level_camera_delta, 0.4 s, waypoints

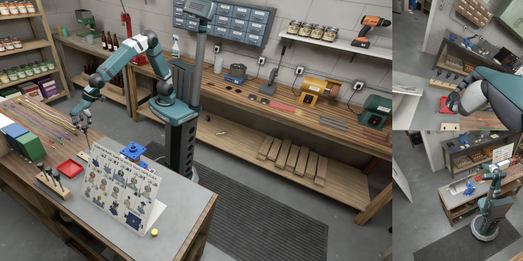R -502 677 838, 10 98 -15, -82 -1 -58, 13, tips 15 27 124, 15 64 125, 7 45 64. Base. Camera 1008, 6 61 79, 100 -9 0

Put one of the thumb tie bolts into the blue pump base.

R660456481501468500487t501511497i501490497m500500500
